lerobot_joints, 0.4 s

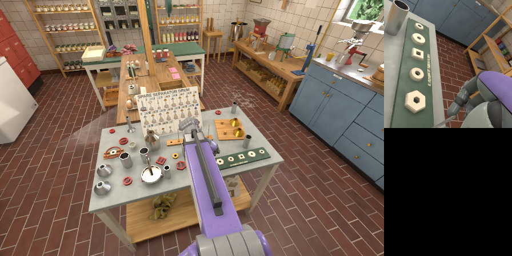R joints 24 86 39 -34 -102 114, 449 -291 111, 0 0 -100, -77 -64 0, 1, tips 17 32 104, 19 62 104, 7 33 77, -8 29 71, -17 31 62. Torso joints 686. Base. Camera 24 122 833, 61 -43 -67, -57 -82 0
{"j1.pos": 23.6, "j2.pos": 86.1, "j3.pos": 39.0, "j4.pos": -33.6, "j5.pos": -102.3, "j6.pos": 114.0, "grip.pos": 1, "thumb_x.pos": 17.5, "thumb_y.pos": 31.6, "thumb_z.pos": 103.8, "index_x.pos": 18.5, "index_y.pos": 61.8, "index_z.pos": 104.4, "middle_x.pos": 6.8, "middle_y.pos": 33.4, "middle_z.pos": 77.4, "ring_x.pos": -7.8, "ring_y.pos": 28.9, "ring_z.pos": 70.6, "little_x.pos": -17.5, "little_y.pos": 30.8, "little_z.pos": 62.3, "t1.pos": 686.3, "forward.pos": 0.0, "left.pos": 0.0, "turn_left.pos": 0.0}

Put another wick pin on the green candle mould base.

{"j1.pos": 22.8, "j2.pos": 89.1, "j3.pos": 44.3, "j4.pos": -34.4, "j5.pos": -103.8, "j6.pos": 110.8, "grip.pos": 0, "thumb_x.pos": 17.5, "thumb_y.pos": 33.4, "thumb_z.pos": 104.0, "index_x.pos": 17.9, "index_y.pos": 61.8, "index_z.pos": 105.0, "middle_x.pos": 6.9, "middle_y.pos": 34.5, "middle_z.pos": 81.7, "ring_x.pos": -8.1, "ring_y.pos": 30.1, "ring_z.pos": 75.9, "little_x.pos": -17.5, "little_y.pos": 31.9, "little_z.pos": 66.7, "t1.pos": 686.2, "forward.pos": 0.0, "left.pos": 0.0, "turn_left.pos": 0.0}
